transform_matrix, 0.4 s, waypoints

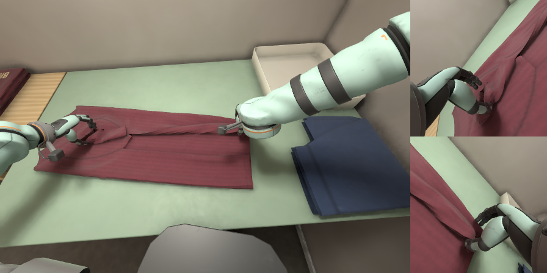R 507 -34 38, 5 0 -100, 99 11 5, 44, tips 13 11 104, 18 67 105, 3 68 105. L 402 440 46, 17 0 -98, -98 2 -17, 44, tips 13 -11 104, 18 -68 105, 3 -68 105. Base. Camera 179 14 476, 52 11 -85, 15 -99 -3
right matrix: -0.108 0.993 0.045 0.507 0.994 0.108 0.000 -0.034 -0.005 0.045 -0.999 0.038; gripper: 0.044; thumb: 0.013 0.011 0.104; index: 0.018 0.067 0.105; middle: 0.003 0.068 0.105
left matrix: -0.020 -0.984 0.175 0.402 -1.000 0.020 -0.002 0.440 -0.002 -0.175 -0.985 0.046; gripper: 0.044; thumb: 0.013 -0.011 0.104; index: 0.018 -0.068 0.105; middle: 0.003 -0.068 0.105
base: 0.000 0.000 0.000

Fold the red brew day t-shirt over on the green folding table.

right matrix: -0.112 0.987 -0.111 0.508 0.994 0.111 -0.015 -0.023 -0.002 -0.112 -0.994 0.042; middle: 0.003 0.069 0.105
left matrix: -0.013 -0.999 -0.052 0.423 -1.000 0.012 0.006 0.431 -0.005 0.052 -0.999 0.049; middle: 0.004 -0.068 0.105
